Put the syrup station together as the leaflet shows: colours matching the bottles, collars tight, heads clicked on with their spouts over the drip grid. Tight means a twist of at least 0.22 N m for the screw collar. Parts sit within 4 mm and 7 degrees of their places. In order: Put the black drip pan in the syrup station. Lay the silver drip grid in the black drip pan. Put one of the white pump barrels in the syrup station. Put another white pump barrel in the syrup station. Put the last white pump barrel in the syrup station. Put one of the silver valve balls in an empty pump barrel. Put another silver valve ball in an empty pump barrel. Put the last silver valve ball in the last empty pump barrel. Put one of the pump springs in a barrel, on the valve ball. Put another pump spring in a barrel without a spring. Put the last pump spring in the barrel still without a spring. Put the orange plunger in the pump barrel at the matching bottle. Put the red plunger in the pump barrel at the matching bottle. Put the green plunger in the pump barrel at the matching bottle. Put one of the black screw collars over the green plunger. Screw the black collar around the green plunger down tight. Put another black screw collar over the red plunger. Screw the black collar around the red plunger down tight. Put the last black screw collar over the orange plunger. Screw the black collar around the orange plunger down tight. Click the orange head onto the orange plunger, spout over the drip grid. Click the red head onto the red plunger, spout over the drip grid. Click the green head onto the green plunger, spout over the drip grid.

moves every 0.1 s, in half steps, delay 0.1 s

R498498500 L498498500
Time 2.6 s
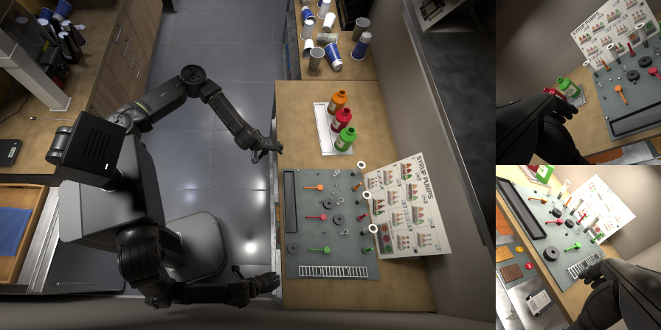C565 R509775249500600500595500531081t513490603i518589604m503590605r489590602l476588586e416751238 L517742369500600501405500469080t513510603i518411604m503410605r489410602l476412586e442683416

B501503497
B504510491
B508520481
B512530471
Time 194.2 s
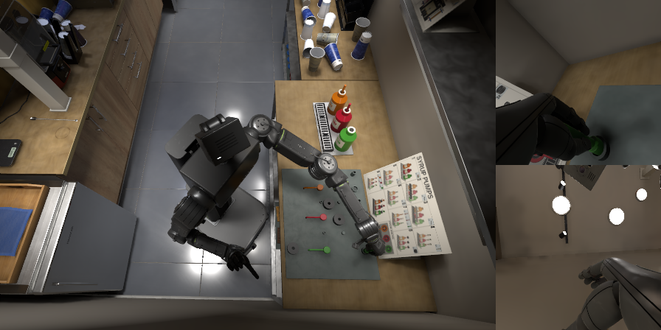C565 R495723255555443439455418535081t513490603i518589604m503590605r489590602l476588586e417793300 L628800279500600501419500559003t513469605i520454605m505451606r492466553l483467548e570743356

L500452502r500500498
L499458504m500509496r500500498l500500498e509476506
L498474502t500487496r500500498l500500498
Lt500487495r500500498
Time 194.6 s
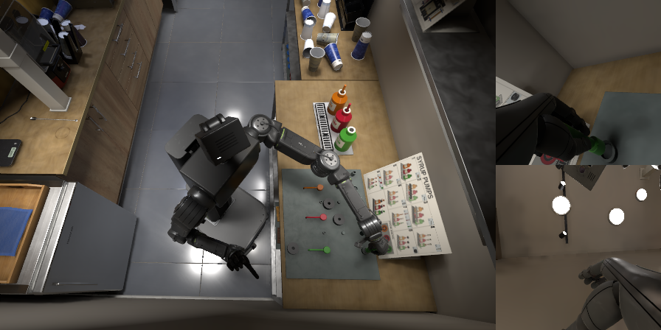C565 R495723255555443439455418535081t513490603i518589604m503590605r489590602l476588586e417793300 L629793279500600500419500559003t513469605i520455605m505452606r492466551l483467546e572740358

L498496502r500500498l500499498
Lt500486495r500499498
hold
Ll500499499
Li499506497m500510495r500499499
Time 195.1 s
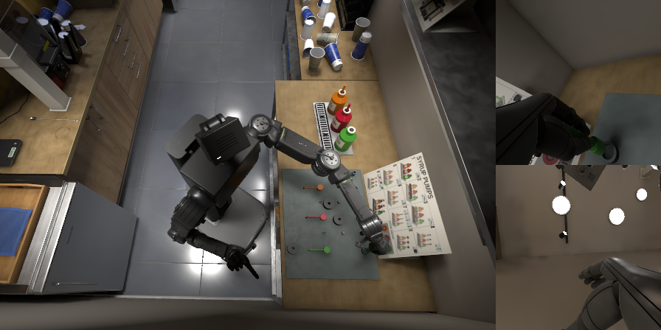C565 R496723255555443439455418535081t513490603i518589604m503590605r489590602l476588586e417793300 L629792279500600501419500559003t513468605i520455605m505451606r492466548l482466544e573738359

L497498503
Lt500485494
Li498504498r499499499
L497498503
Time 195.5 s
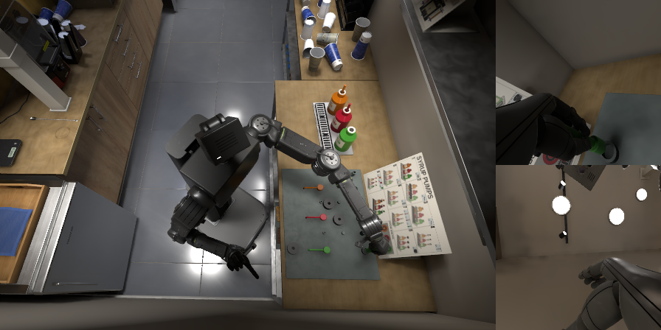C565 R495723255555443439455418535081t513490603i518589604m503590605r489590602l476588586e417793300 L628792279500600501419500559002t513469605i520456604m505452606r492465547l482465543e573738359

hold
hold
hold
L498490520
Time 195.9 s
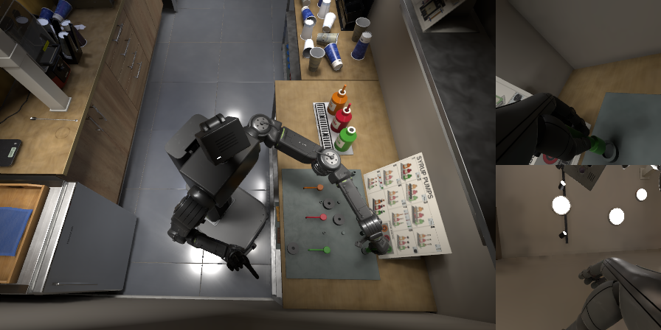C565 R495723255555443439455418535081t513490603i518589604m503590605r489590602l476588586e417793300 L628792280500600501419500559002t513468604i520455605m505451606r491464547l482465543e573738359

L497480542
L496468575500502500500
L495458599500504500500
L495452618500506502500t499485494
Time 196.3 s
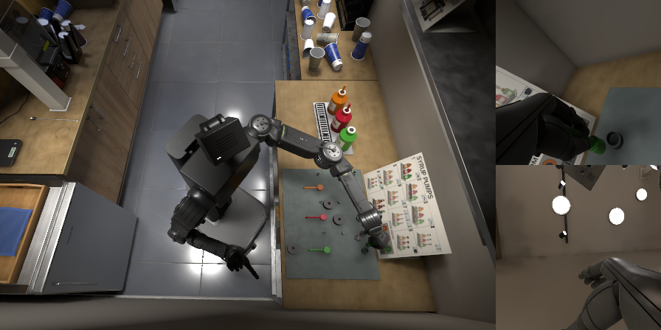C565 R495723255555443439455418535081t513490603i518589604m503590605r489590602l476588586e417793300 L628789287501600501420500559002t513468604i520455605m505451606r491464547l482465543e576738367

L493448625500506502500e522472634
L493450627500506502500
L493450627500506502500
L493452629502506502500
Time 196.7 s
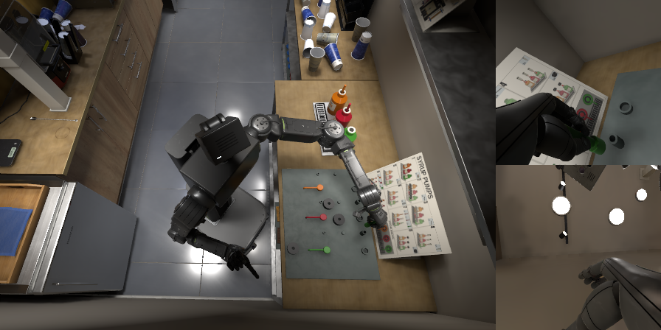C565 R496723255555443439455418535081t513490603i518589604m503590605r489590602l476588586e417793300 L627781308501600500422501562002t513468604i520455605m505451606r491464547l482465543e580734390

L494452630502506502500
L494454630502506500500
L493456629
L493458629502506500500
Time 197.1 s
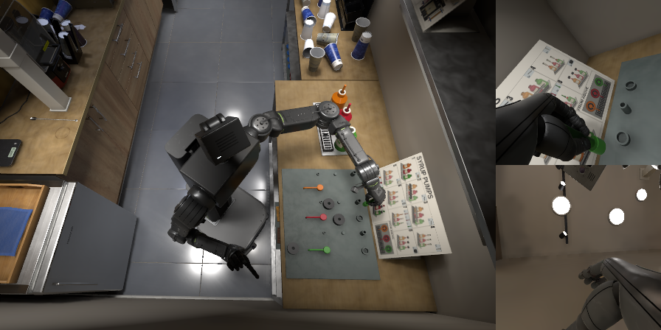C565 R496723255555443439455418535081t513490603i518589604m503590605r489590602l476588586e417793300 L626773330501600500424501565002t513468604i520455605m505451606r491464547l482465543e577730412

L493458629502506502500
L494458630502506502500
L494458630500506502500
L493458629t499486495i499504499
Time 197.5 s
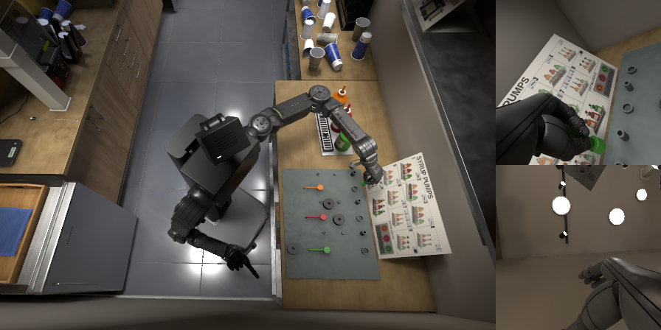C565 R496723256555443439455418535081t513490603i518589604m503590605r489590602l476588586e417793300 L625766352500600500426500567002t513468604i520455605m505451606r491464547l482465543e569726430

L493458629502506500500
L492458631502506500500
L492458631502506500500
L492464631m499512494
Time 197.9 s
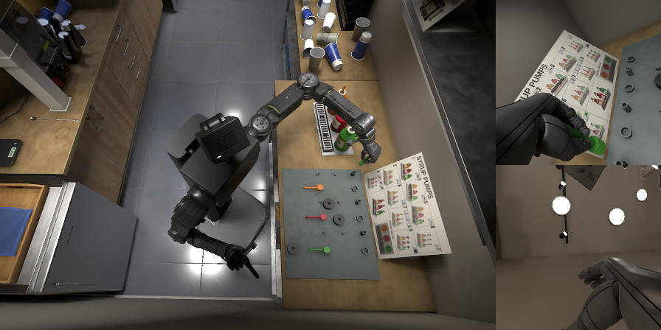C565 R496723256555443439455418535081t513490603i518589604m503590605r489590602l476588586e417793300 L624760375500600500428500570002t512468605i520455605m505451606r491464547l482465543e558721444

L494470632502506500500
L494480632
L494488634502506500500e443492539
L492502631500506500500e448496532
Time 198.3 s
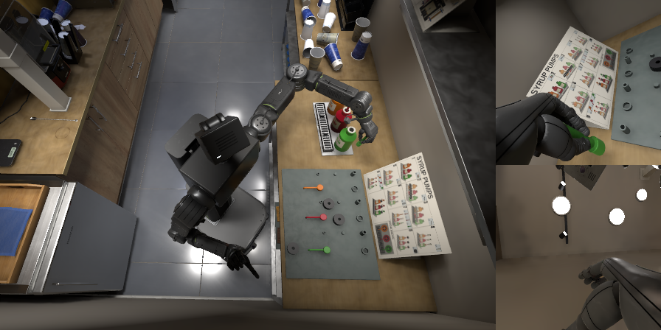C565 R496723256555443439455418535081t513490603i518589604m503590605r489590602l476588586e417793300 L623755397500600501430500572002t512468605i520455605m505451606r491464547l482465543e547718453

L492510623e453502527
L493514599500504500500
L495514571502502500500
L496508538
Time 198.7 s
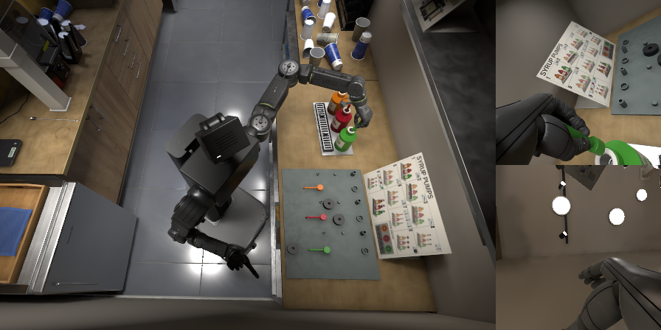C565 R496723256555443439455418535081t513490603i518589604m503590605r489590602l476588586e417793300 L622757418500600500433500574002t512468605i520455605m505451606r491464547l482465543e538717458

hold
L497500503
hold
hold
hold
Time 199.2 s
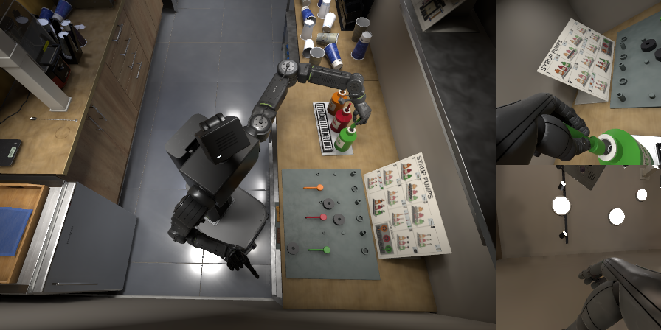C565 R496723256555443439455418535081t513490603i518589604m503590605r489590602l476588586e417793300 L622758421500600501433499574002t512468605i520455605m505451606r491464547l482465543e537717459

hold
L497498497
L497498495
Lt498486495m500513493
hold
Lm500512494
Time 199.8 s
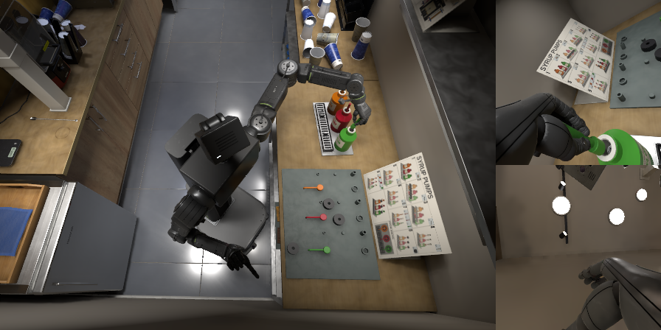C565 R496723256555443439455418535081t513490603i518589604m503590605r489590602l476588586e417793300 L622758421500600501433499574002t512468605i520455605m505451606r491464547l482465543e537717459

hold
hold
L496502499498500500500t500484494i500502499
L494508499496500501500
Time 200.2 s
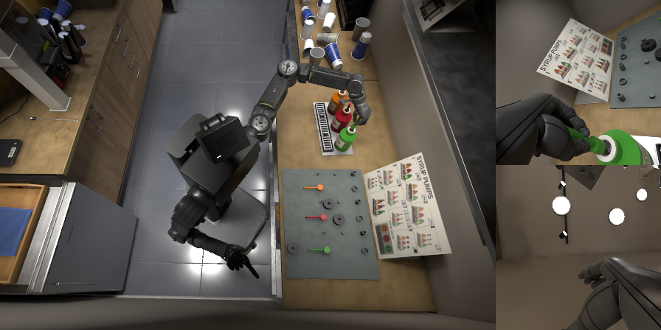C565 R496723256555443439455418535081t513490603i518589604m503590605r489590602l476588586e417793300 L622758421500600501433499574003t511469605i519456605m507451606r491464547l482465543e537717459

L494516499
L496522499t502484495i500501500
L498530498498500500500
L498536498
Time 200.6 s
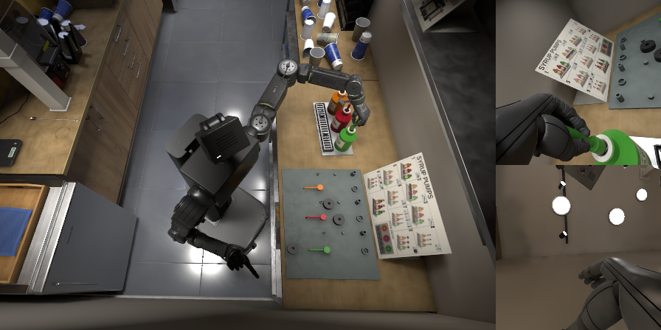C565 R496723256555443439455418535081t513490603i518589604m503590605r489590602l476588586e417793300 L622761420500600499433500574003t511469605i520456605m507451606r491464547l482465543e537717459

L498542500
L498542500
L496528499
L496514499
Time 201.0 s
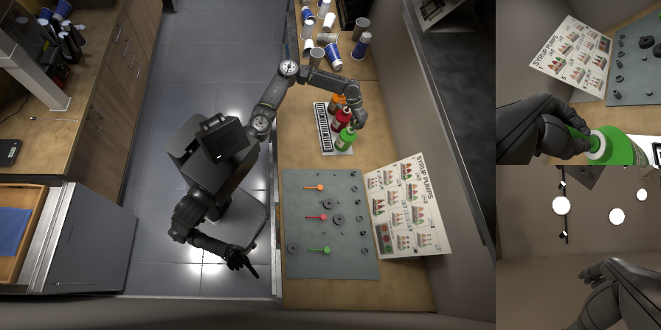C565 R496723256555443439455418535081t513490603i518589604m503590605r489590602l476588586e417793300 L622768420500600498433501574003t512469605i521456605m507451606r491464547l482465543e537718459

Lt502484494m497513493
hold
hold
L498496500t499493498i499501500m501507497
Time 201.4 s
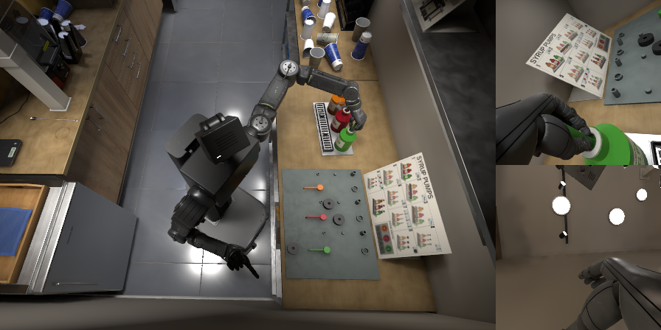C565 R496723256555443439455418535081t513490603i518589604m503590605r489590602l476588586e417793300 L622770420500600498433501574002t513468605i521455605m504452605r491464547l482465543e537718459

L498494500t498501500i500501500m502500500
Lt497502501i500500499m501498501
Lt498502500i500499499m501498500
Lt499502500i500497500m501498500
